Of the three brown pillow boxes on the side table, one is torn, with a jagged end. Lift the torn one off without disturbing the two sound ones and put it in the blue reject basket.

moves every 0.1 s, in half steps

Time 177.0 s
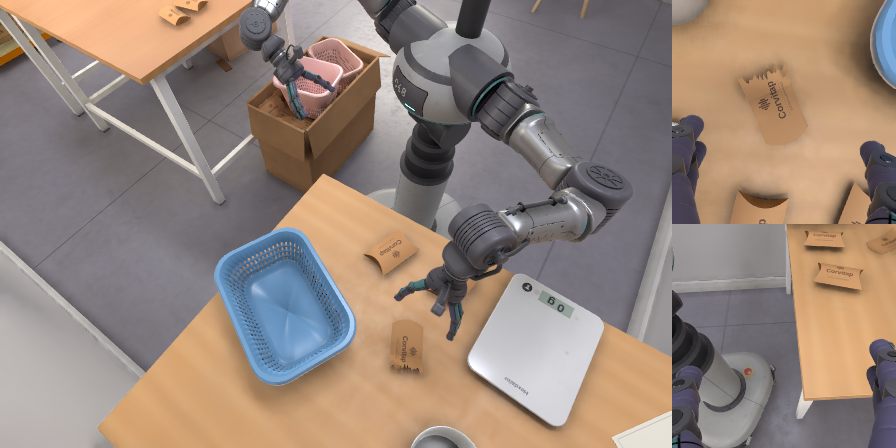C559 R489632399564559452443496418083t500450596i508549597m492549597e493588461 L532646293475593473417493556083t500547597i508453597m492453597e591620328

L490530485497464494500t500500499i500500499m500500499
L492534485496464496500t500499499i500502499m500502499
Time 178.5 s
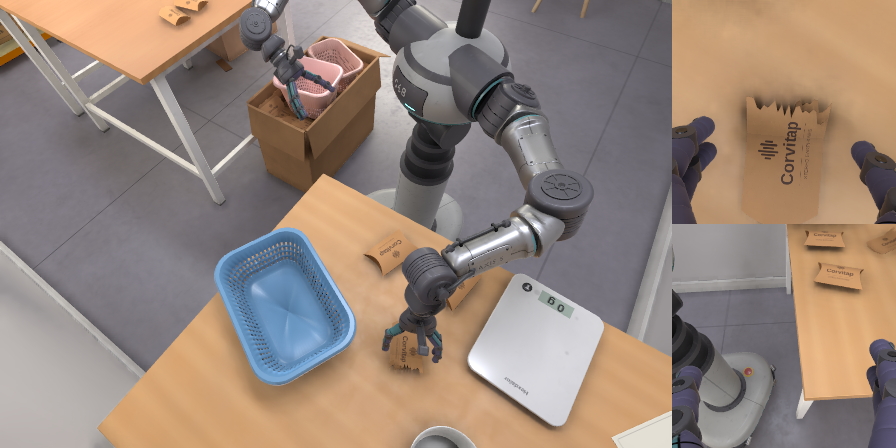C559 R489632399564559452443496418083t500450596i508549597m492549597e493588461 L528667284494592461401500517071t500542596i508459597m492459597e580622326

L498506496
L497508494
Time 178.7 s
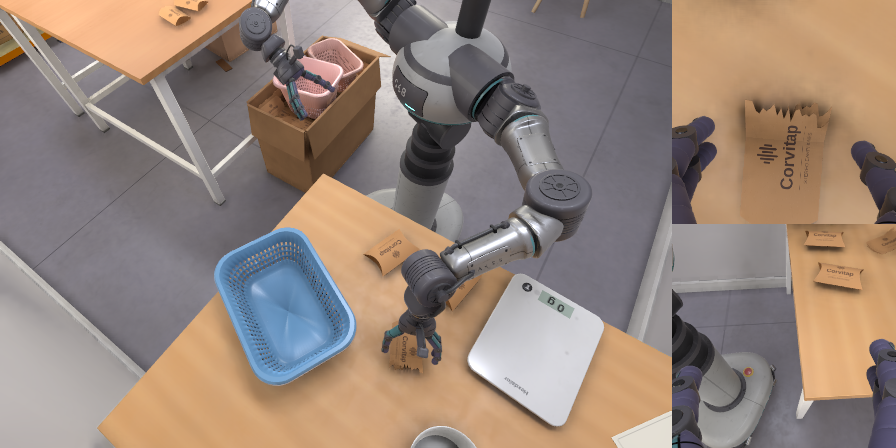C559 R489632399564559452443496418083t500450596i508549597m492549597e493588461 L528668284493592461401500517071t500542596i508459597m492459597e580623326

L497508494500502500500
L497508494
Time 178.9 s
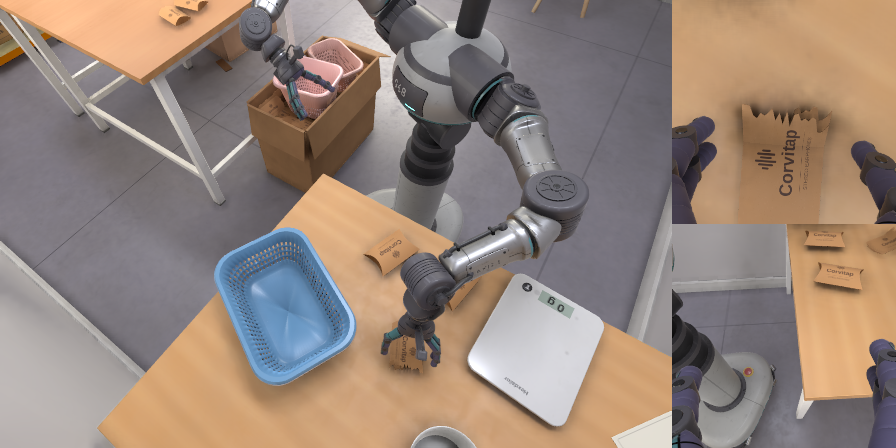C559 R489632399564559452443496418083t500450596i508549597m492549597e493588461 L528669283493592462402500517071t500542596i508459597m492459597e579623326

L498508496
L500508494
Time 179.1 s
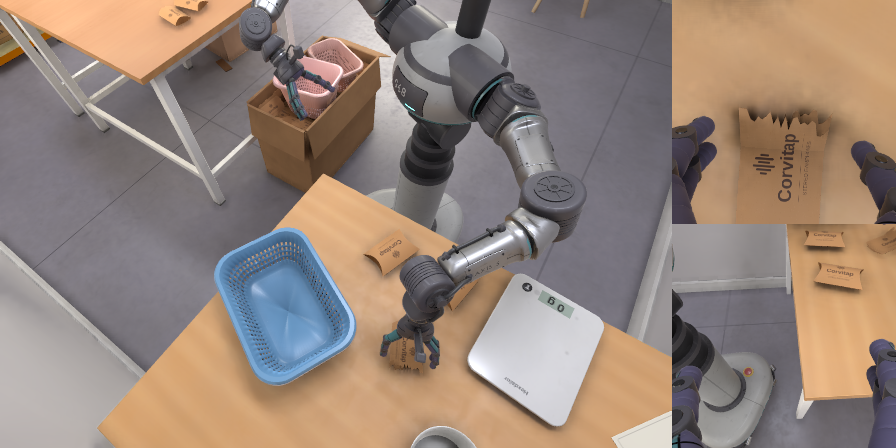C559 R489632399564559452443496418083t500450596i508549597m492549597e493588461 L528670283493592462402500517071t500542596i508459597m492459597e579623326

L498508493
L497508494
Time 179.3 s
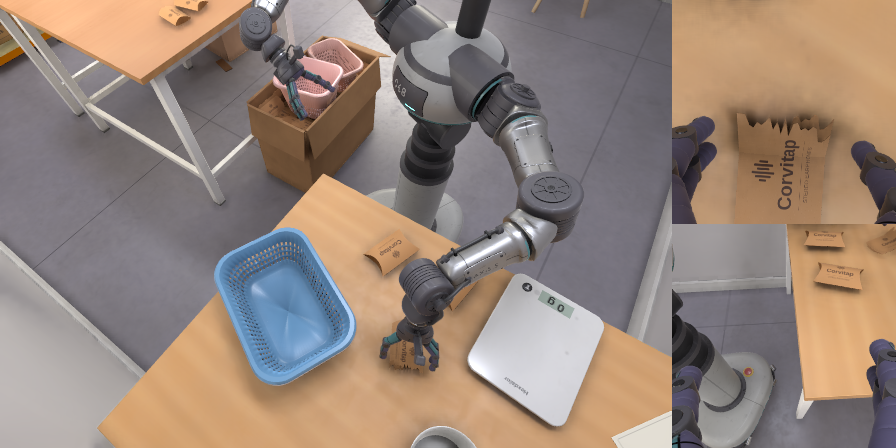C559 R489632399564559452443496418083t500450596i508549597m492549597e493588461 L527671282493592462402500517071t500542596i508459597m492459597e578624326

L498508496
L498508496
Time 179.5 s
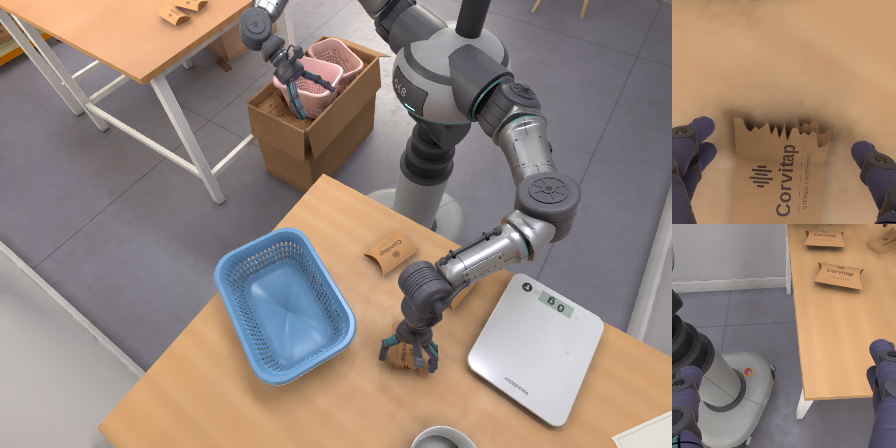C559 R489632399564559452443496418083t500450596i508549597m492549597e493588461 L527672281493592461402500517071t500542596i508459597m492459597e577624326

L498508496
L500508497
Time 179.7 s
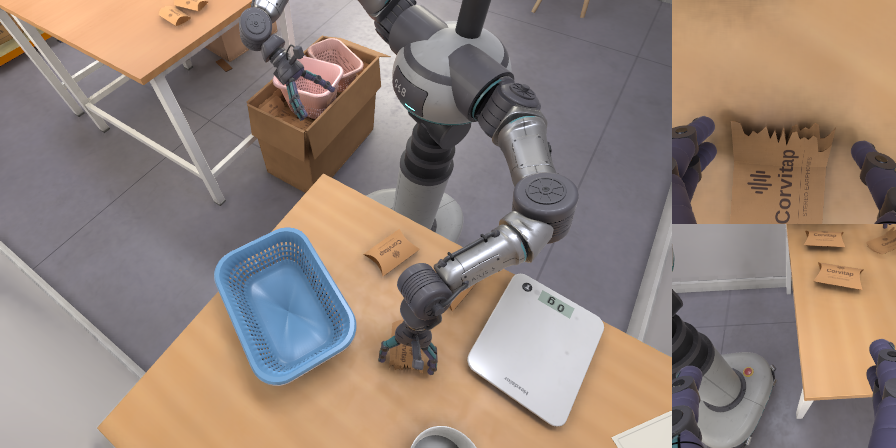C559 R489632399564559452443496418083t500450596i508549597m492549597e493588461 L527673281493592462402500517071t500542596i508459597m492459597e577624326

L500510497
L500510500
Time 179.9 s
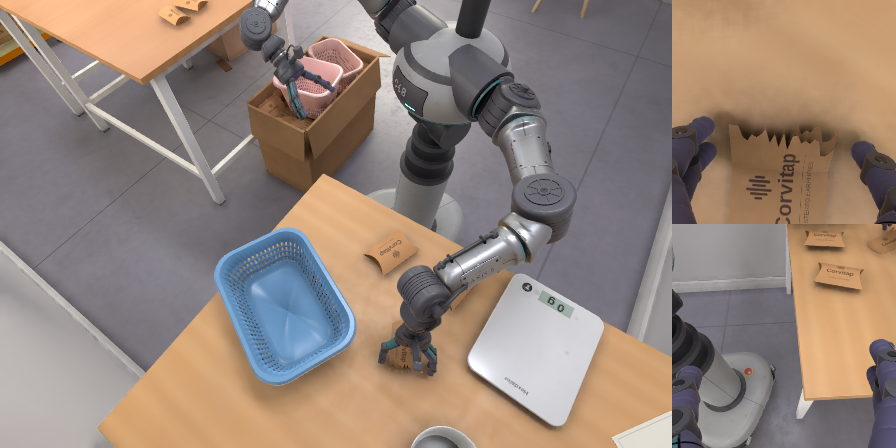C559 R489632399564559452443496418083t500450596i508549597m492549597e493588461 L527674280493592461402500517071t500542596i508459597m492459597e576625326

L500510500e501514499
L500510500e503512500
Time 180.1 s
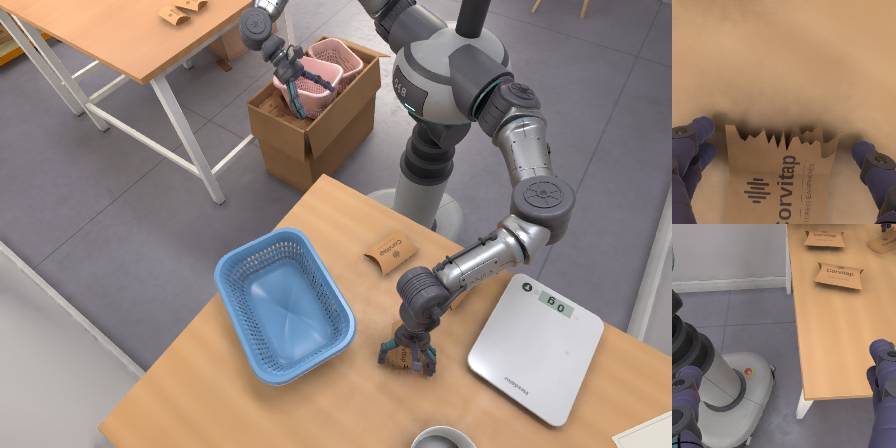C559 R489632399564559452443496418083t500450596i508549597m492549597e493588461 L527675281493592462402500517071t500542596i508459597m492459597e576626326

L500510500
L500512500
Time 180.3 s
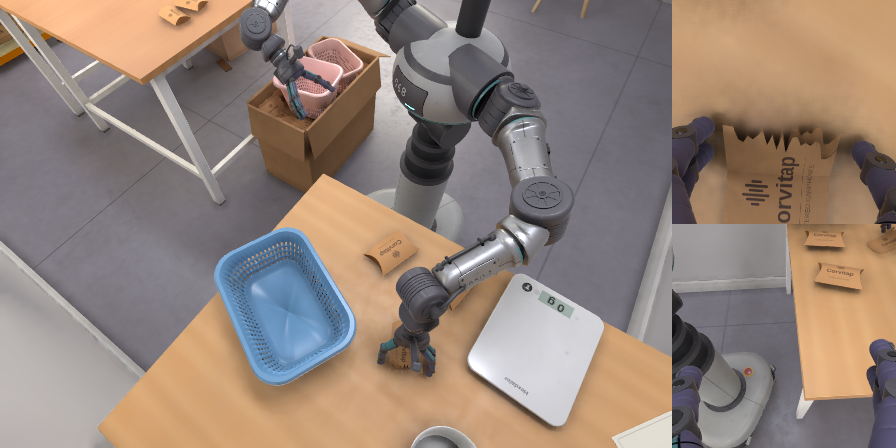C559 R489632400564559452443496418083t500450596i508549597m492549597e493588461 L527675281493592461402500518072t500542596i508459597m492458596e576626326

L500500500
L503498500
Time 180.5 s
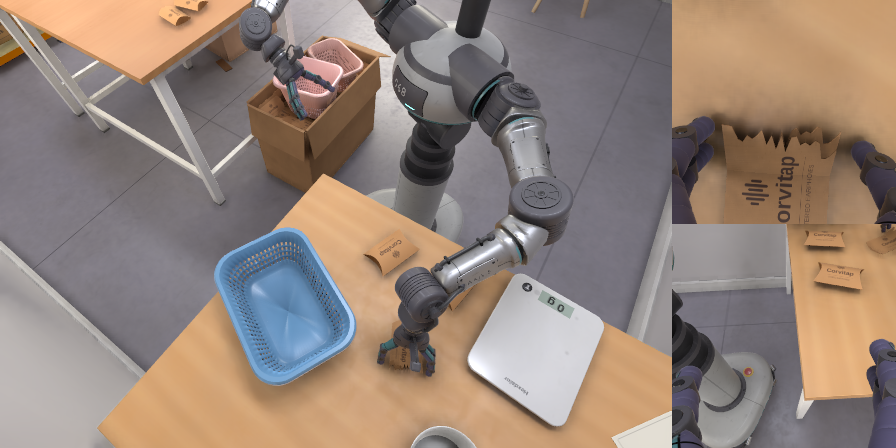C559 R489633400564559452443496418083t500450596i508549597m492549597e493588461 L527675281494592461402501518072t500542596i508459597m492458596e576626326

hold
hold
hold
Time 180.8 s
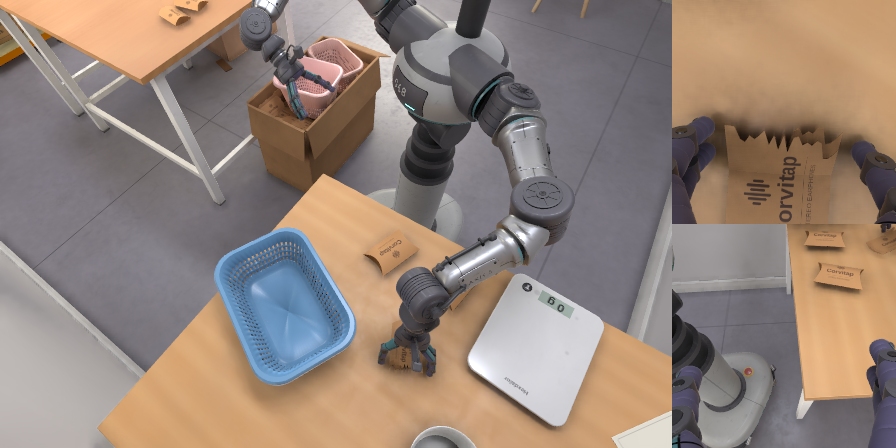C559 R489632399564559452443496418083t500450596i508549597m492549597e493588461 L527675281493592462402500517071t500541596i508459597m492459597e576626326

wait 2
Lt500498500i500501500m500502500
L500498500t500495500i500504500m500505500
Lt500495500
Li500505500m500505500
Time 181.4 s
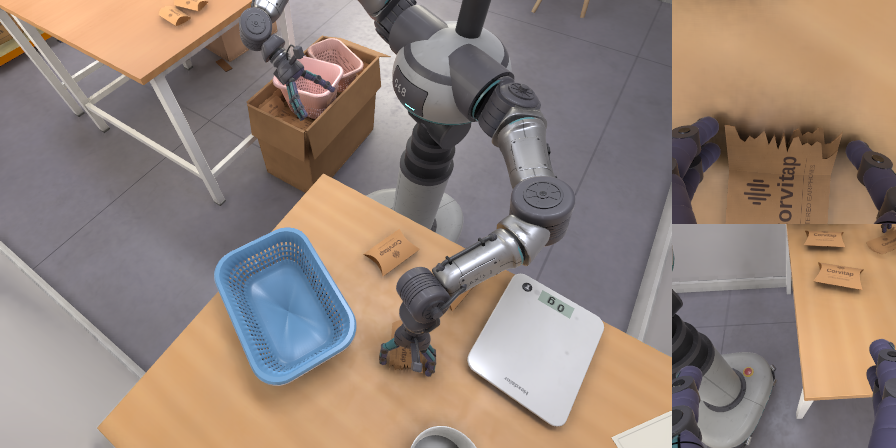C559 R489632399564559452443496418083t500450596i508549597m492549597e493588461 L527675281493592462402500517065t500538596i508462597m492462597e576626326

Lt500498500i500505500m500505500
Li500505500m500505500
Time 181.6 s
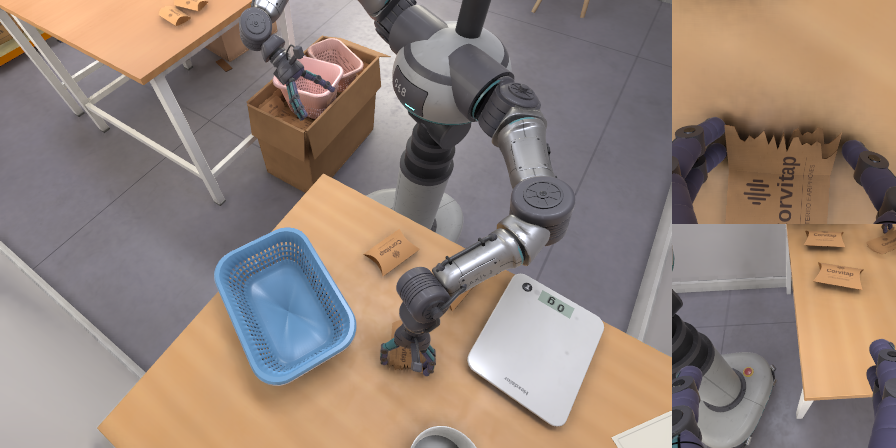C559 R489632399564559452443496418083t500450596i508549597m492549597e493588461 L527675281493592462402500517061t500537596i508465597m492464597e576626326

Lt500498500i500505500m500505500
Lt500497500i500505500m500505500
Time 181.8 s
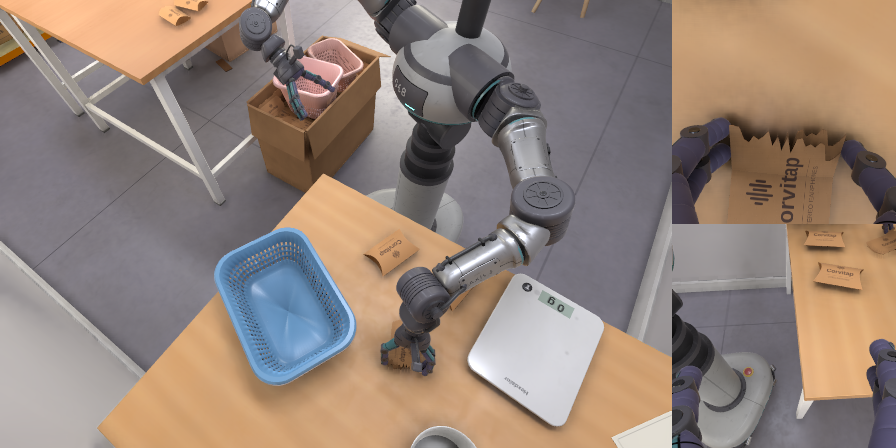C559 R489632399564559452443496418083t500450596i508549597m492549597e493588461 L527675281493592462402500517057t500536596i508468597m492468597e576626326

Lt500497500i500505500m500505500
Lt500501500i500505500m500505500
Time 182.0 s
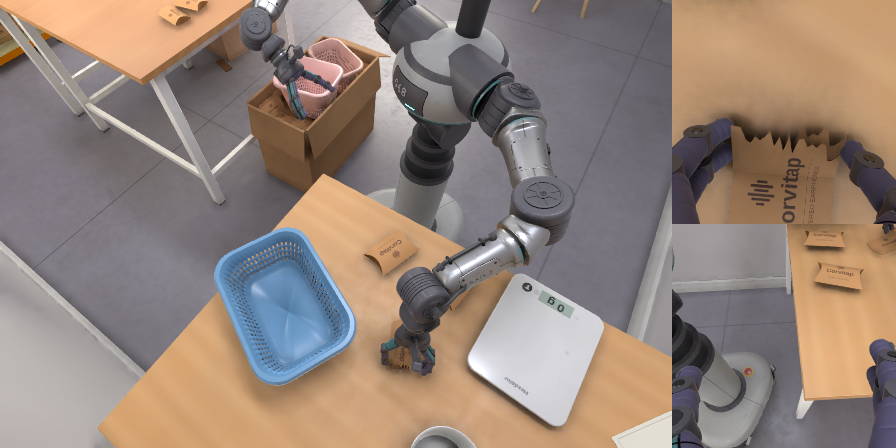C559 R489632399564559452443496418083t500450596i508549597m492549597e493588461 L527675281493592462402500517055t500535596i508469597m492469597e576626326

Lt500497500i500502500m500502500
Lt500491500i500504500m500505500
Lt500488500i500504500m500505500
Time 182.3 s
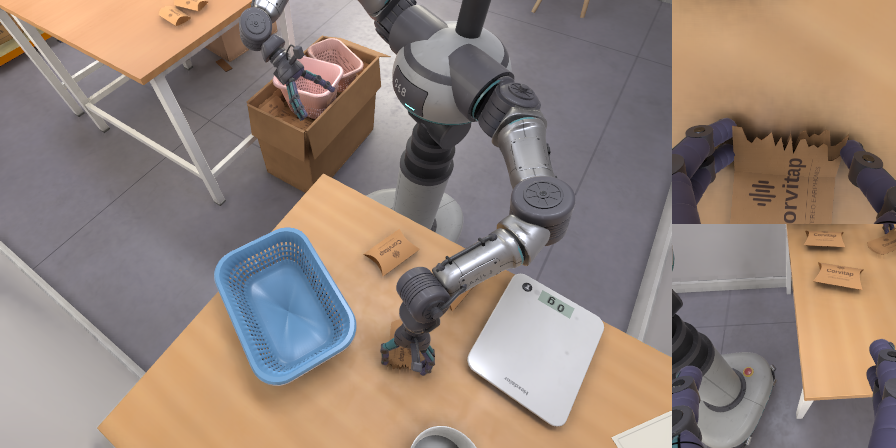C559 R489632399564559452443496418083t500450596i508549597m492549597e493588461 L527675281493592462402500517054t500535596i508470597m492470597e576626326

Li500507500m500508500
Lt500489500i500508500
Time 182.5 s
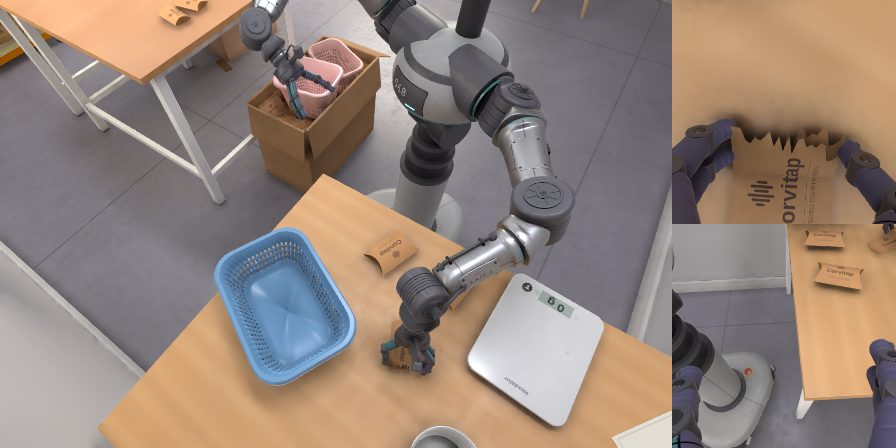C559 R489632399564559452443496418083t500450596i508549597m492549597e493588461 L527675281493592462402500517053t500534596i508470597m492470597e576626326

hold
hold
L500490500
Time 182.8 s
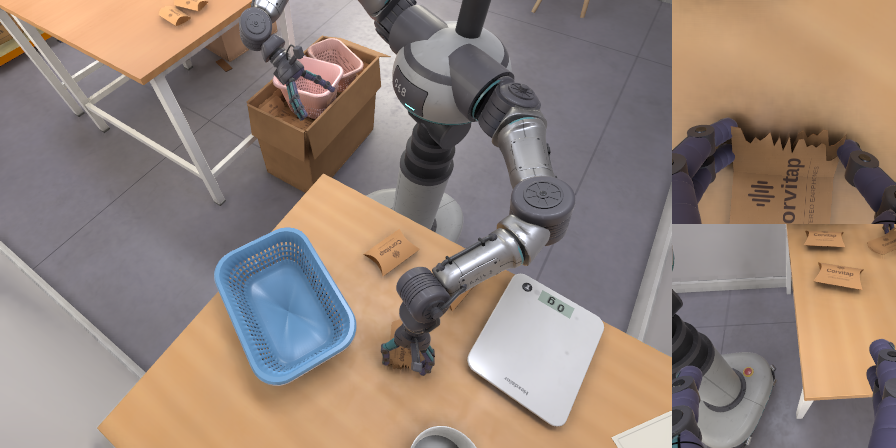C559 R489632399564559452443496418083t500450596i508549597m492549597e493588461 L527675281493592462402500517052t500534596i508471597m492470597e576626326

L500478500
L497460503
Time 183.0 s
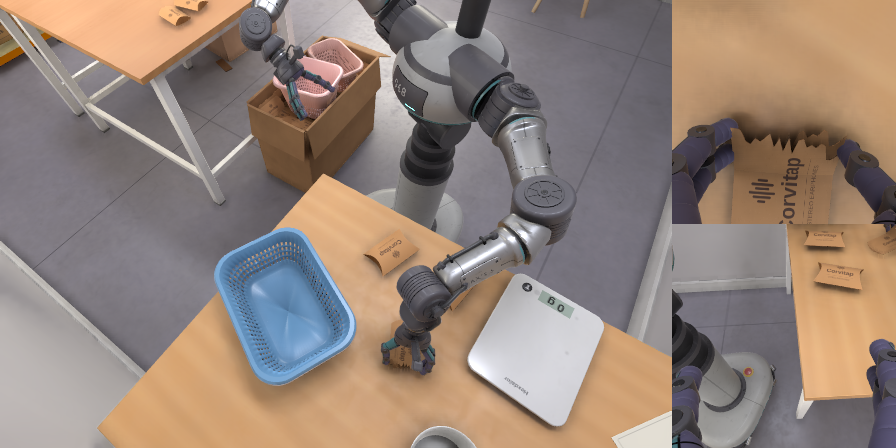C559 R489632399564559452443496418083t500450596i508549597m492549597e493588461 L527674280493592462402500517052t500534596i508471597m492470597e576625326

L494442503
L489428506
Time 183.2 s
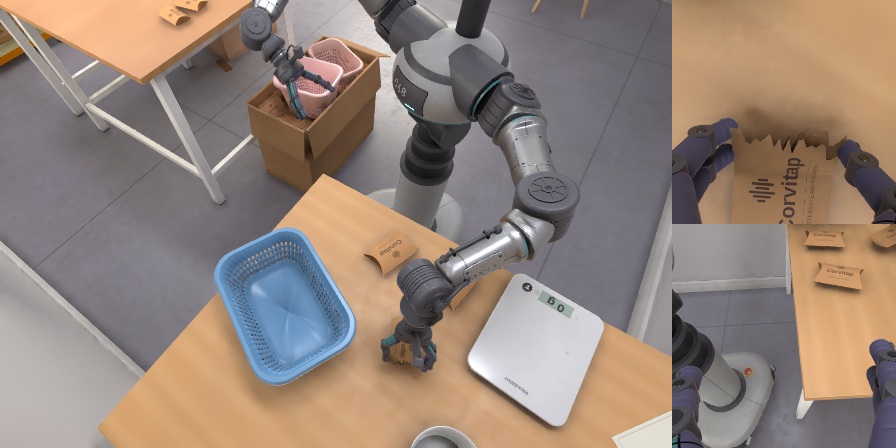C559 R489632399564559452443496418083t500450596i508549597m492549597e493588461 L526667281493592462402500517052t500534596i508471597m492470597e576623326

L485424508
L482432508
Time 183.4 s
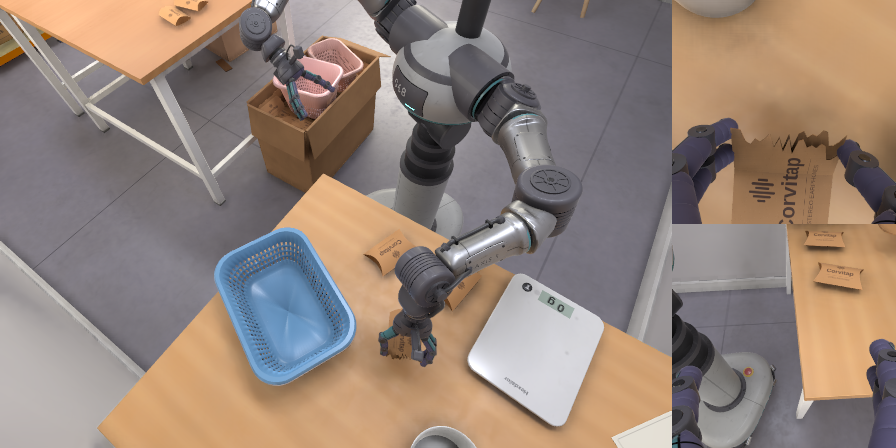C559 R489632399564559452443496418083t500450596i508549597m492549597e493588461 L525659282493592462402500517052t500534596i508471597m492470597e575620327

L482444508
L486460506
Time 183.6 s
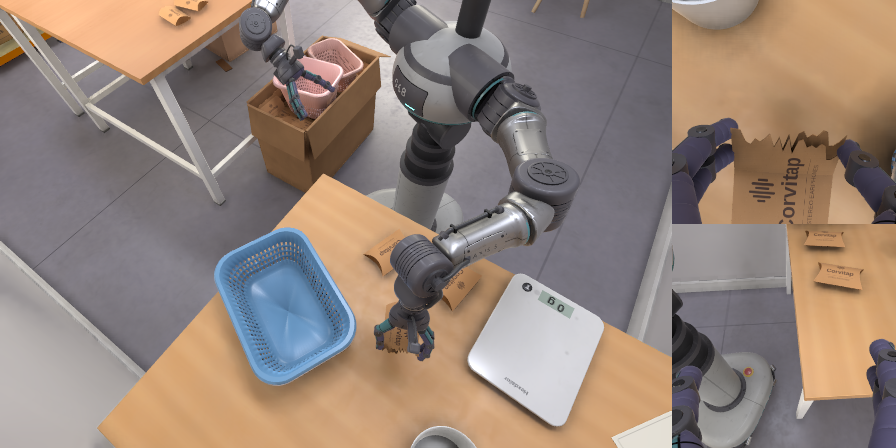C559 R489632399564559452443496418083t500450596i508549597m492549597e493588461 L523654282493592461402500517052t500534596i508471597m492470597e573617328

L490474505
hold
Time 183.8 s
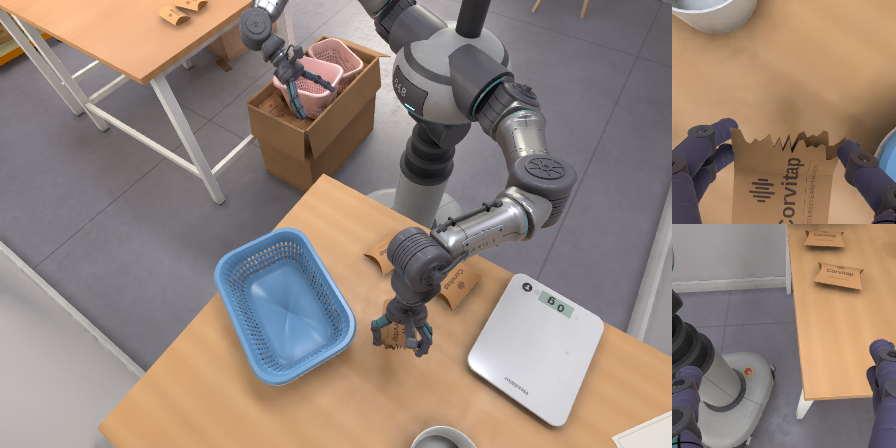C559 R489632399564559452443496418083t500450596i508549597m492549597e493588461 L521649283493592462402500517052t500534596i508471597m492470597e571616328

L499496501
hold
hold
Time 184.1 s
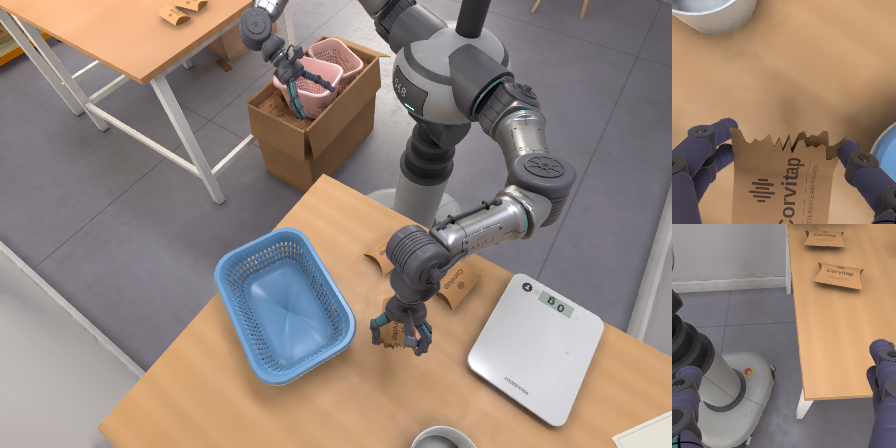C559 R489632399564559452443496418083t500450596i508549597m492549597e493588461 L521649283493592462402500517052t500534596i508471597m492470597e571615329

L493494504500502500500
L483486509
